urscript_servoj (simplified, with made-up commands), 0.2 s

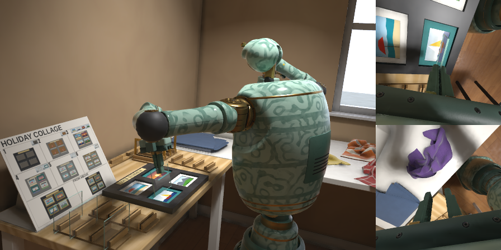R joints 103 84 -55 129 -137 163 -94, 321 -370 306, -1 0 -100, -96 29 1, 26. L joints 106 86 -102 132 -120 115 -64, 303 359 118, -27 -3 -96, -91 -32 27, 2. Torso joints 253. Base. Camera -608 1219 605, 65 -72 -24, -73 -68 6
right: servoj([1.8063, 1.4671, -0.9629, 2.2527, -2.3890, 2.8374, -1.6468])
right: rq_move(195)
left: servoj([1.8566, 1.5072, -1.7839, 2.3049, -2.0985, 2.0141, -1.1089])
left: rq_move(251)
set_torso([0.253])
set_base([0.000, 0.000, 0.0000])

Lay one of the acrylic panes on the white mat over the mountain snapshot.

right: servoj([1.8177, 1.4670, -0.9663, 2.2500, -2.3965, 2.8511, -1.6590])
left: servoj([1.8713, 1.2961, -1.8241, 2.2846, -1.9688, 1.9212, -0.8893])
left: rq_move(255)
set_torso([0.251])
set_base([0.000, 0.000, 0.0003])
